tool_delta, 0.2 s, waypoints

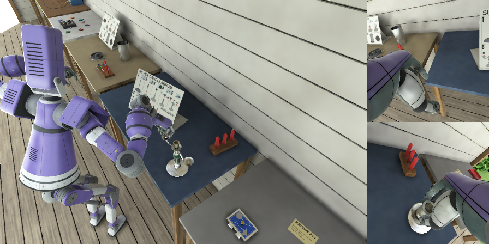R -101 832 776, 0 100 0, 98 0 -21, 22, tips 15 28 124, 24 65 125, 5 65 125, -10 43 56. L -730 782 1195, 32 94 -11, -35 1 -94, 37, tips 15 -11 124, 15 -82 125, 6 -44 74, -10 -40 66. Base. Camera 1035, -1 70 72, 100 1 0

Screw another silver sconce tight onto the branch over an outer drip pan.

R500501500500500515486t503523492i498487496m500489496r500500500 L500500501500500500500t500500500i500500500m500500500r500499499 B500500500
